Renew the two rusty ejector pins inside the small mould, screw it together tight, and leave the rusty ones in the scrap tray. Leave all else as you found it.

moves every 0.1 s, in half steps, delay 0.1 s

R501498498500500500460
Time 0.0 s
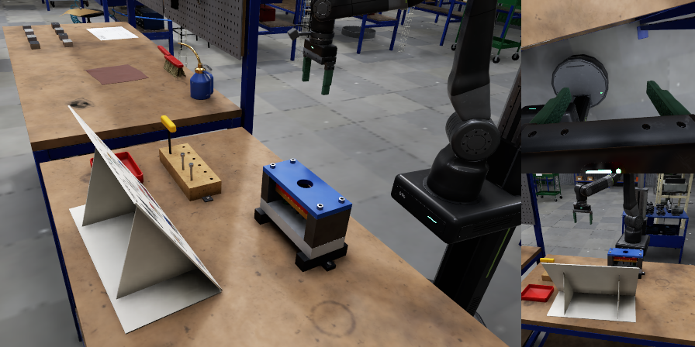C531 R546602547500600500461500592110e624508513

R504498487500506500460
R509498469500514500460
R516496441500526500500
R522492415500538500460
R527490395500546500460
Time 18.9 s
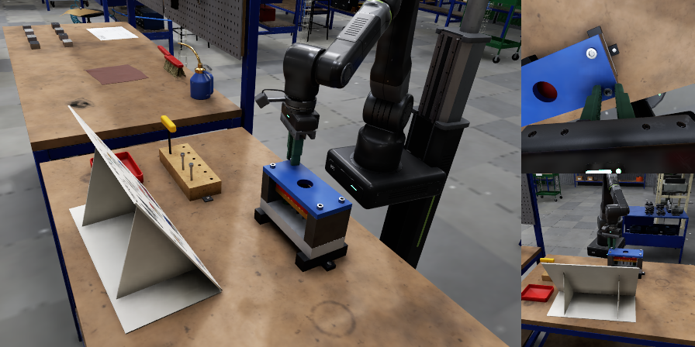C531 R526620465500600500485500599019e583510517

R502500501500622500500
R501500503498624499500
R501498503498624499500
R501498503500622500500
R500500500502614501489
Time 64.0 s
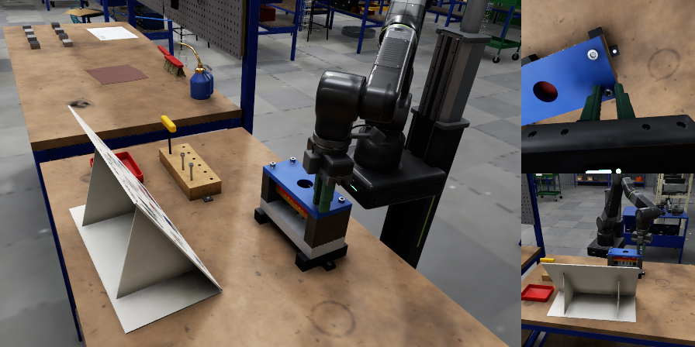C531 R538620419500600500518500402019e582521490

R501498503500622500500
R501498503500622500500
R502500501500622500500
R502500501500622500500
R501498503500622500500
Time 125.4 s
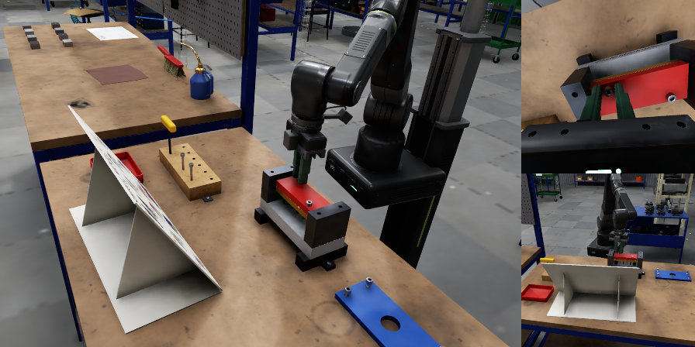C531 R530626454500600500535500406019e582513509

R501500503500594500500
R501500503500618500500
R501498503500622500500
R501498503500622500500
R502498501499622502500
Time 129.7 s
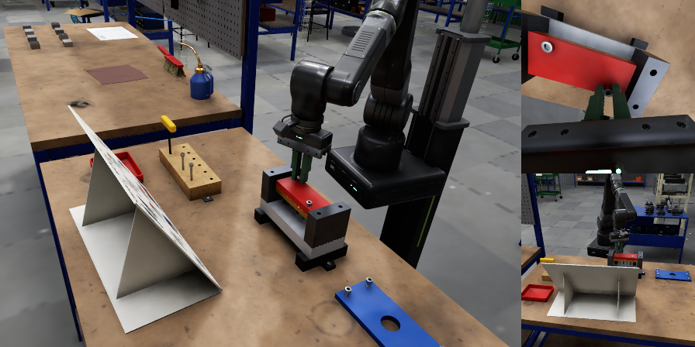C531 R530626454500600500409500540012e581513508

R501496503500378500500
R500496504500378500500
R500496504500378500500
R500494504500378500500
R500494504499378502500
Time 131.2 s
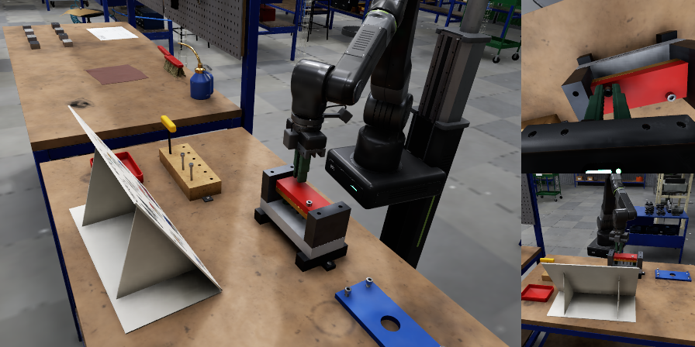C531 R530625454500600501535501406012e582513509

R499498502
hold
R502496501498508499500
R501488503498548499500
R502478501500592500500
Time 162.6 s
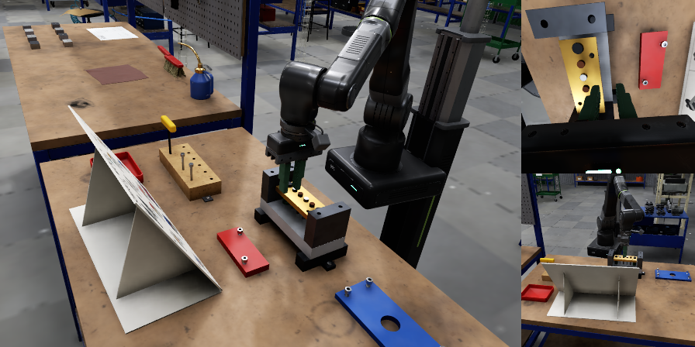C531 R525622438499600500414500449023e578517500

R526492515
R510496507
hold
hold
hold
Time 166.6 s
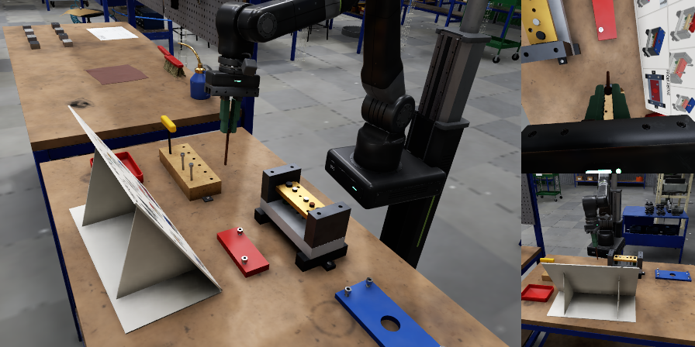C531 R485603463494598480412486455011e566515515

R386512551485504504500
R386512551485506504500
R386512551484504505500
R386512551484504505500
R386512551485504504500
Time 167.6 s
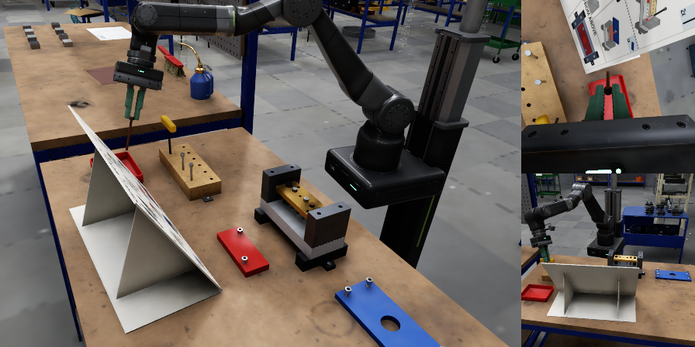C531 R423610490487588455410470467011e523543524

R446562523487502503500
R468570511487502503500
R487562505
R497542501497502501500
R503520499
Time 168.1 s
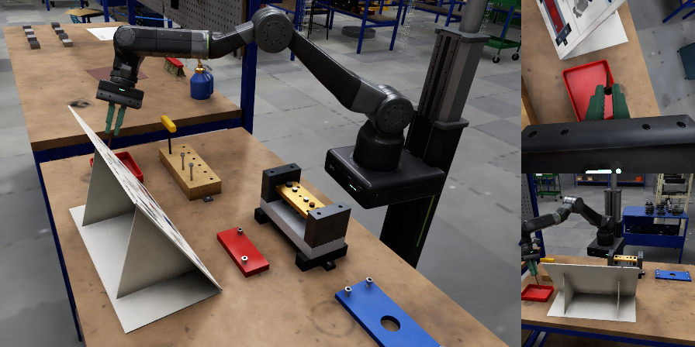C531 R409627495485583446410466472010e510559528

hold
hold
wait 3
R504498497
R504498496
hold
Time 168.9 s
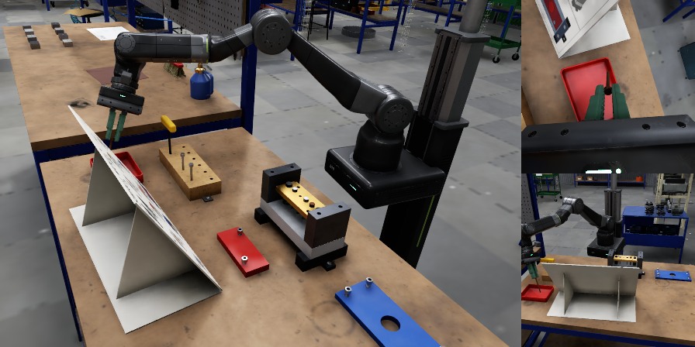C531 R409629495485583447410466473010e510559528

hold
hold
R501514503
R500532504
R500546504
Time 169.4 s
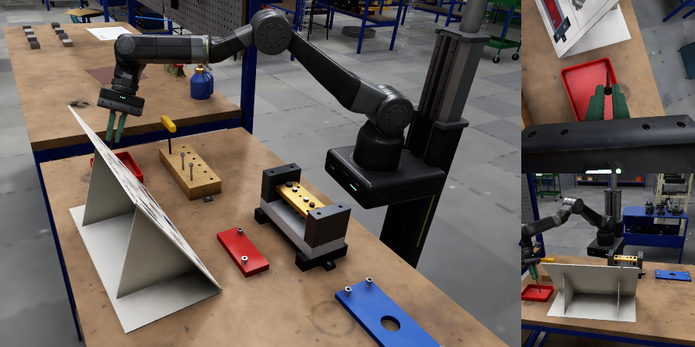C531 R409633495485583447410466473010e509560528

R499548506
R494542513
R487534522
R483534525
R482540522
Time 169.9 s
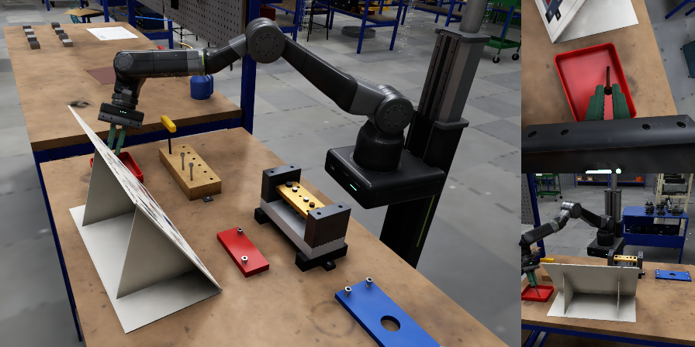C531 R407642499485583446410466473011e506565529

R484534514
R487528509
R491524505
R495522502500500500511
R497510501
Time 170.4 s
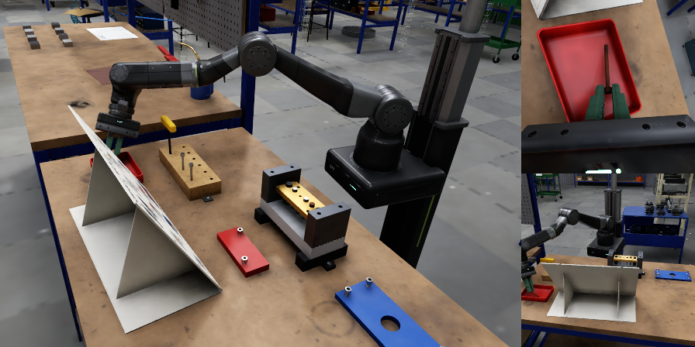C531 R402652502485583446410466473011e501576531

hold
hold
hold
hold
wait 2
R505482509
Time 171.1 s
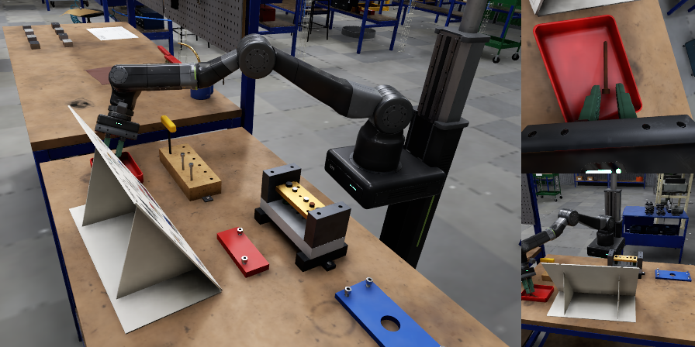C531 R402652502485583446410466473022e501576531

R507462517
R508436515502500501500
R510422507504498500500
R521424495509498500500
R538440486514496498500
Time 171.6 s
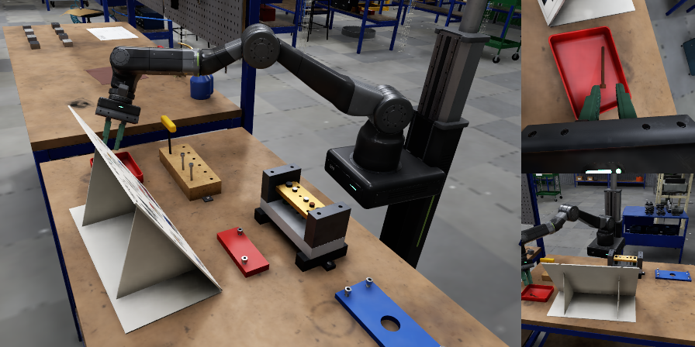C531 R404639505485584448410467471022e504570532

R564456474519496498500
R587466465523496498500
R603468459526494497500
R611468457528492494500
R612468455528492494500
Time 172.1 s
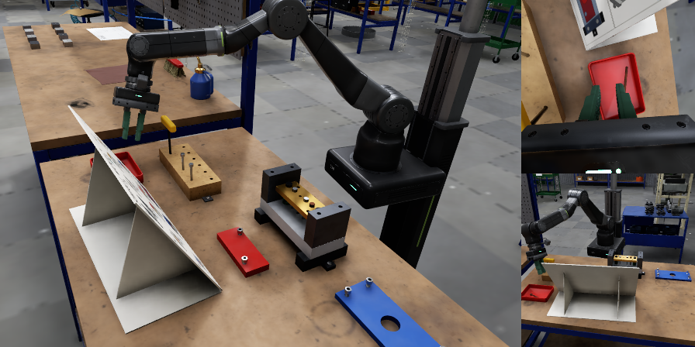C531 R427628496490594467411477461022e522544522

R612468455528494494500
R613468456528494494500
R611470457528494494500
R596474463526494493500
R579486470521494493500
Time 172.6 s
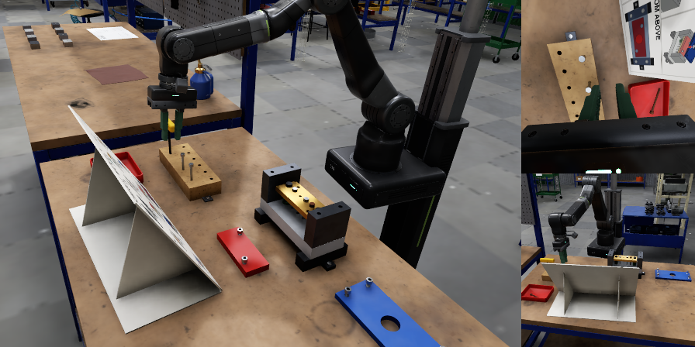C531 R453620485495599488412490453022e538531515

R557510479516496495500
R538528487512496495500
R518538495
R507534499504498497500
R502518501
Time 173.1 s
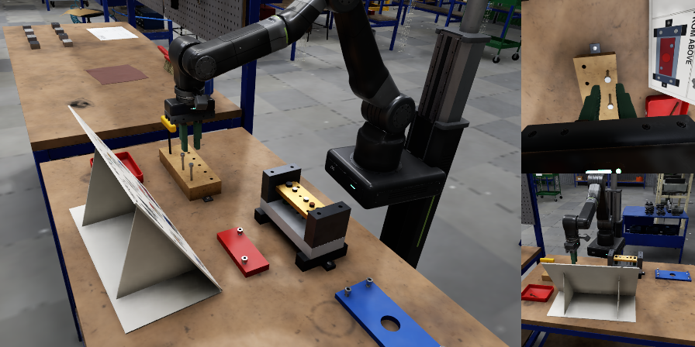C531 R464626481500600499414500449022e544528509

R502506501
hold
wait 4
R501500503
hold
R501498503
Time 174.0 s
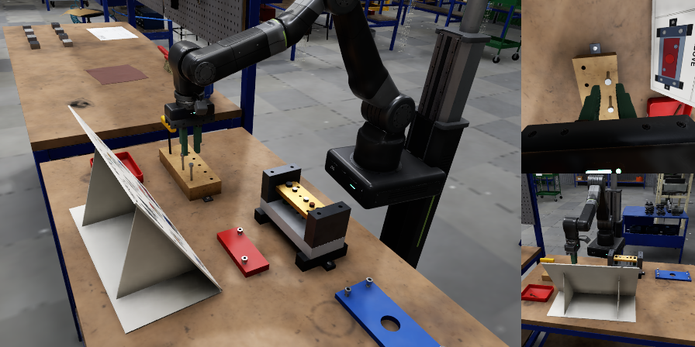C531 R464627481500600500414500449022e543529509

hold
hold
R502512501
R502526501
R501536503
R501534503
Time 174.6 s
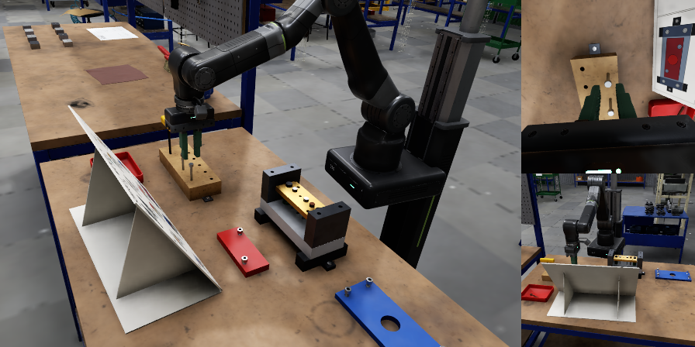C531 R463632481500600500414500449022e541531508

R500526500
R502518501
R502510501
hold
hold
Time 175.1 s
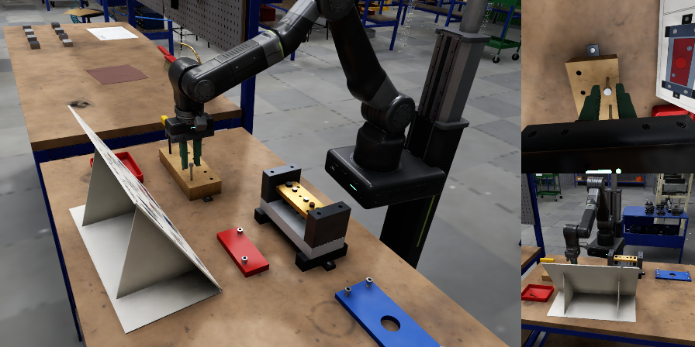C531 R463637481500600500414500449022e540532507

R502498501500500500485
hold
hold
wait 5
R502482501
R502464501
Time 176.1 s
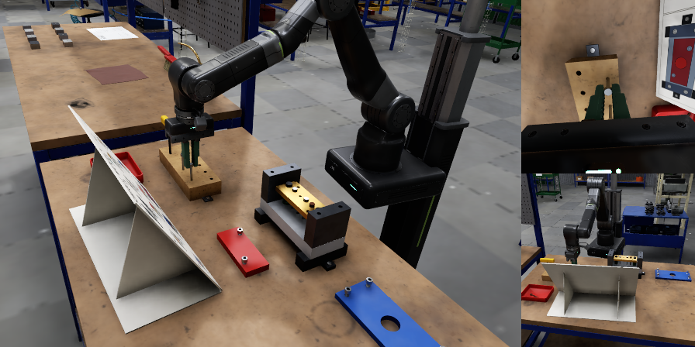C531 R463637481501600500414500449011e540532507

R502440501
R504424502
R511418496
R522426491
R539438479
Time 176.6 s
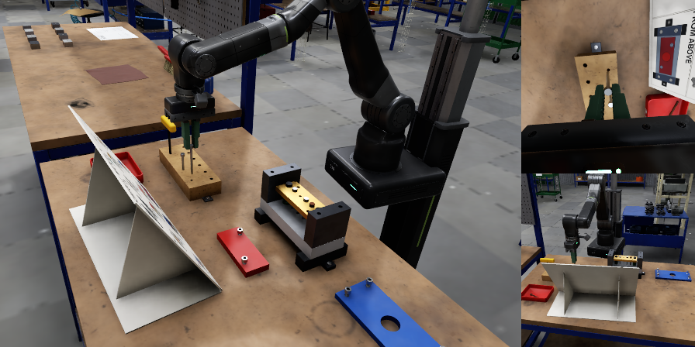C531 R464621481500600500414500449011e545528510

R554450471
R572462462
R584468457
R588470452
R588470452500500500500
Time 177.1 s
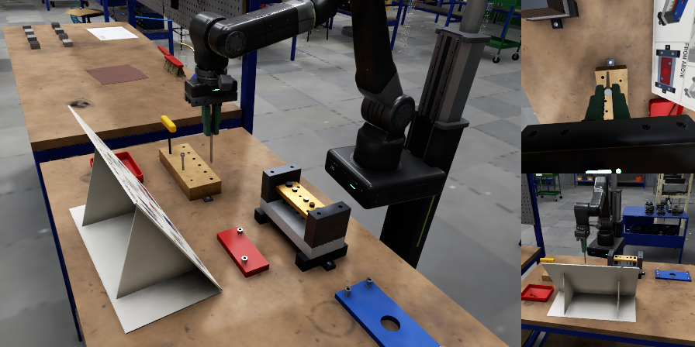C531 R479609473500600500414500449011e558520511

R588470452
R590468453
R590468453
R589470455
R589470455
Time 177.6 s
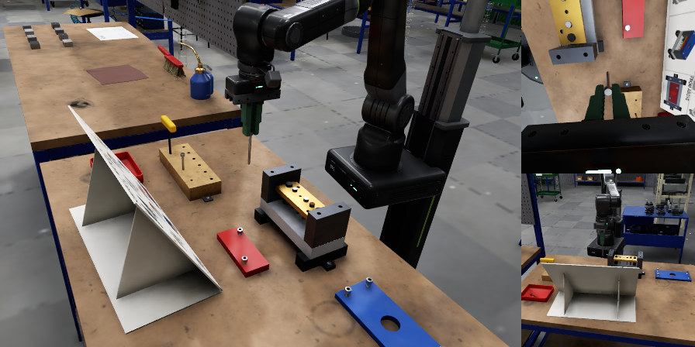C531 R503601459500600500414500449011e574514512

R587470454
R581480458
R571494464
R554514473
R538530481
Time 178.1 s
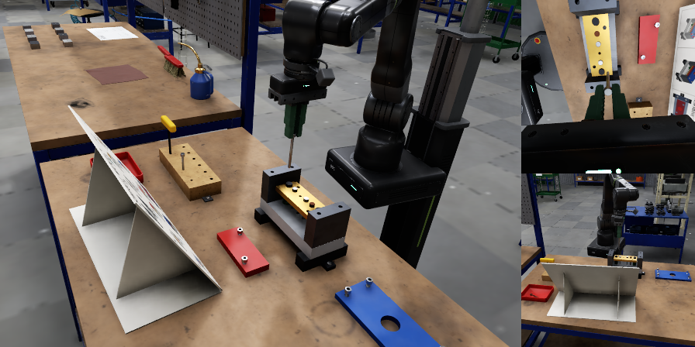C531 R525596447500600500414500449011e584511513

R523546489
R513552495
R504546500
R502530501
R501514503
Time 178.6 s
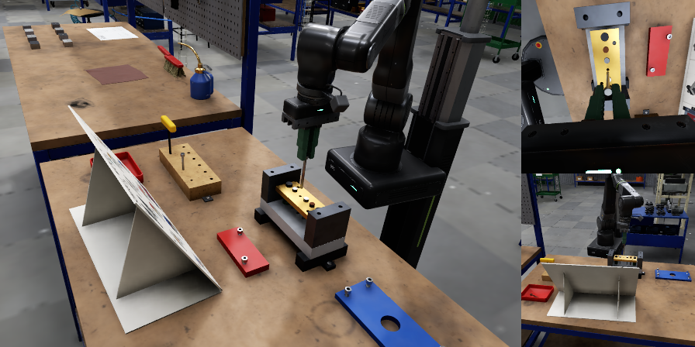C531 R530607444500600500414500449011e584512510

hold
hold
hold
hold
R501506503
R501512503
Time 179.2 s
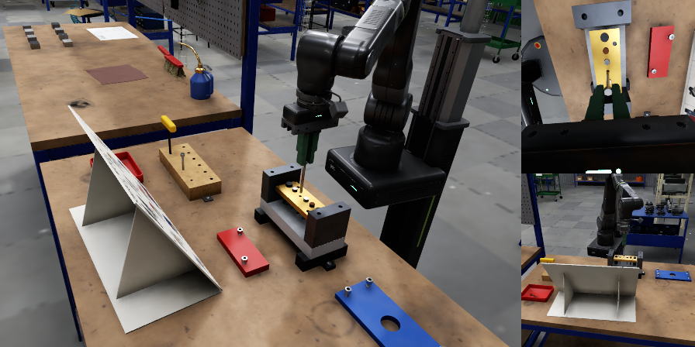C531 R531609444500600500414500449011e584512509

R501516503
R499514502
R499508502
hold
hold
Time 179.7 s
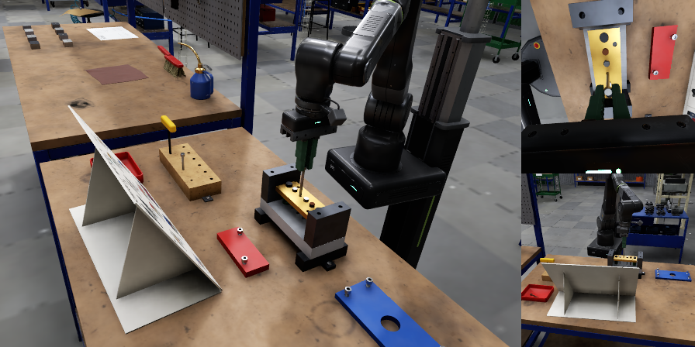C531 R530613444500600500414500449011e583513508

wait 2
R501516503
R501536503
R501550503
R501552503
R501552503
R501546503
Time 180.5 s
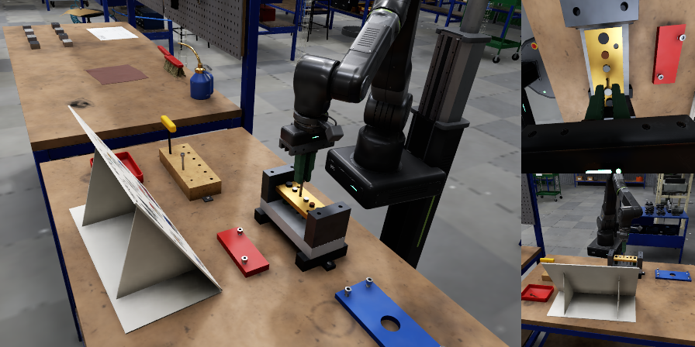C531 R530622444500600500414500449011e581514504

R501536503
R501522503
R502510501
hold
hold
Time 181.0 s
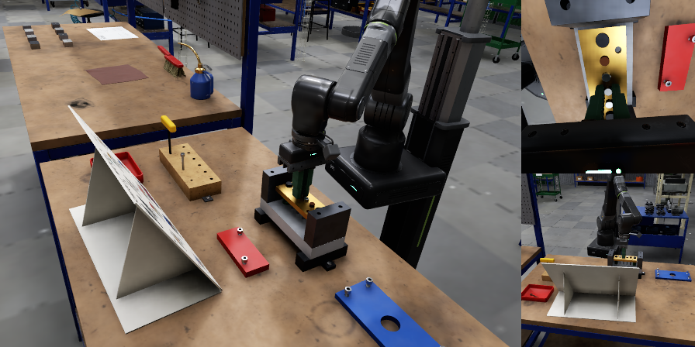C531 R530630444500600500414500449011e579516501

R501500503500500500511
hold
hold
hold
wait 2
R499490502
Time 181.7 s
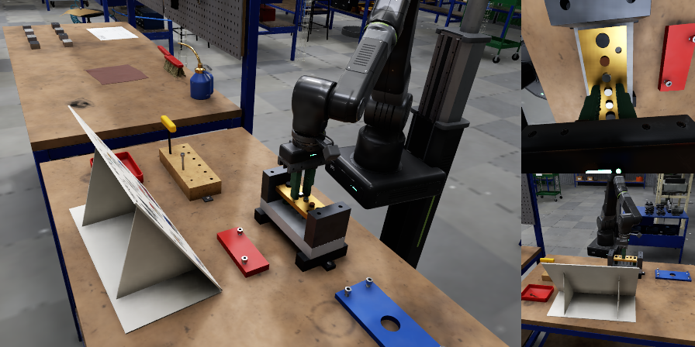C531 R531631444500600500414500449022e579517500

R500476500
R504466497
R509464491
R517474479
R523486467
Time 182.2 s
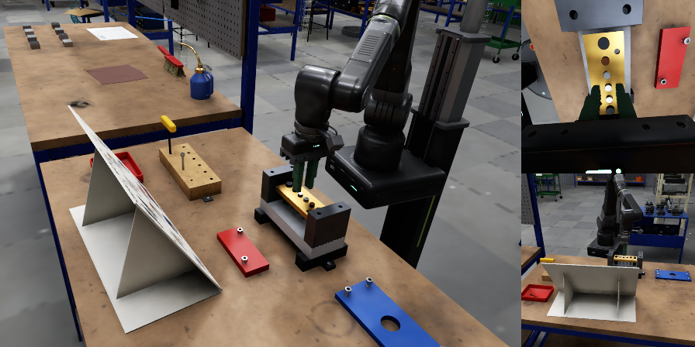C531 R532624443500600500414500449022e581515503

R523496462
R520498470
R512498484
R507500495
R502500501
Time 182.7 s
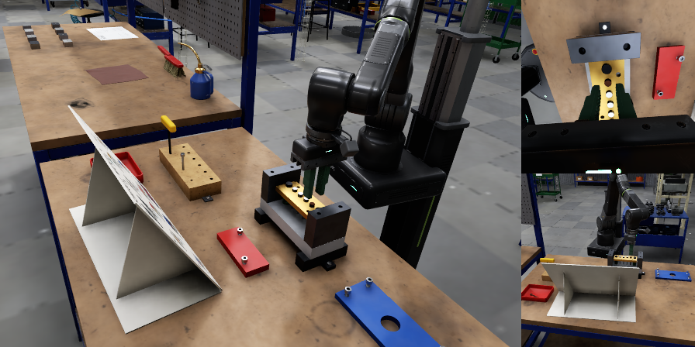C531 R536623435500600500414500449022e583516499

hold
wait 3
R498498504
hold
hold
hold
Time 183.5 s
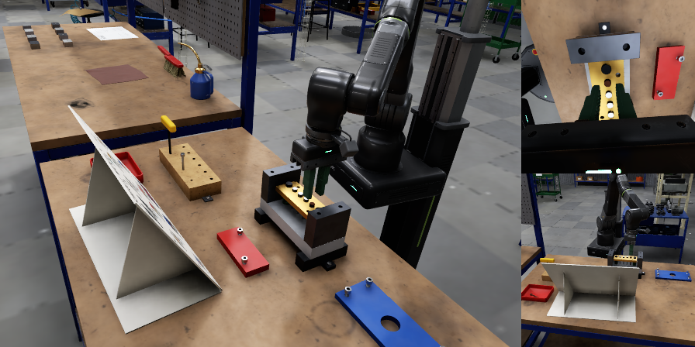C531 R536623435500600500414500449022e582516499

R501516503
R500532504
R500534504
R501524503
R499512502
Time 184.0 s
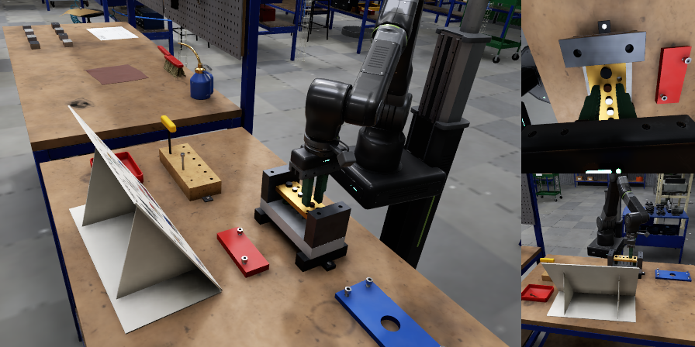C531 R536630435500600500414500449022e581518496

hold
hold
R501498503500500500485
hold
hold
hold
